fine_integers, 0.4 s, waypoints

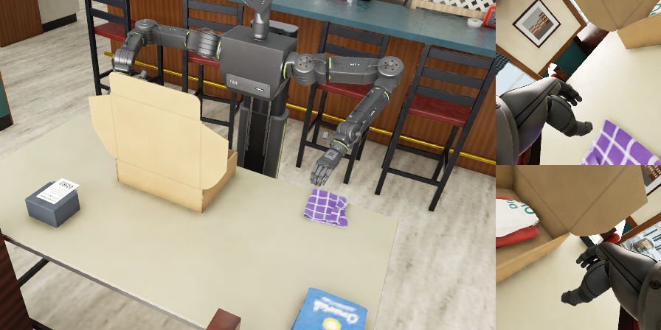R 438 -387 188, 0 1 -100, 97 25 0, 59, tips 13 4 105, 17 75 105, 3 75 106, -10 75 103, -23 76 91. L 391 403 142, 25 -7 -97, -93 26 -26, 41, tips 13 -13 104, 17 -66 106, 4 -66 105, -11 -66 102, -23 -68 92. Base. Camera 1622 604 1031, -77 -29 -58, -41 91 9
43840,-38680,18845,-19192,-24790,-87,5872,1250,364,10469,1736,7496,10538,332,7494,10564,-1028,7521,10253,-2339,7632,9129,39097,40317,14174,-17918,23637,-3070,4088,1291,-1267,10419,1747,-6639,10554,354,-6591,10525,-1064,-6634,10231,-2296,-6813,9173,0,0,0

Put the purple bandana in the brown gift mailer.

43848,-38646,18853,-19193,-24790,-84,5843,1274,331,10456,1732,7522,10510,345,7526,10560,-1025,7533,10253,-2332,7641,9134,38120,40154,10348,-12167,27852,-1769,5021,1292,-792,10420,1746,-7104,10554,354,-7052,10524,-1063,-7099,10231,-2294,-7267,9170,6,6,-1
